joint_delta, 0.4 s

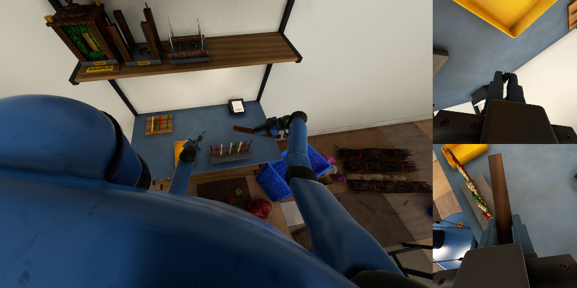R joints -7 40 49 45 -92 -93, 626 7 220, -13 69 -71, 98 18 0, 24. L joints 15 -21 110 -10 -41 145, 449 339 131, 69 30 -66, 18 81 55, 10. Torso joints 830. Base. Camera 91 27 919, 45 20 -87, 41 -91 0

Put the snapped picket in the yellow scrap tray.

R500502497500501499476 L575470491585530562490 B500500500
